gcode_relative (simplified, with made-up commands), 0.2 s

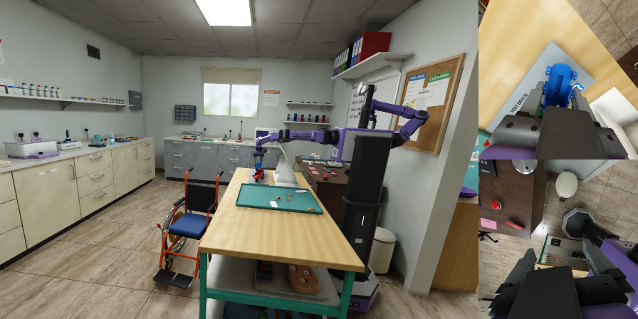R 360 -200 461, 0 0 -100, -94 -35 0, 94. L 373 716 90, 0 0 -100, 49 -87 0, 56. Base. Camera -1460 781 523, 97 6 -22, 7 -100 5

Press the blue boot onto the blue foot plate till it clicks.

T2 G91 G1 X0.2 Y0.1 Z-4.7 A0.0 B0.0 C0.0 S46.2
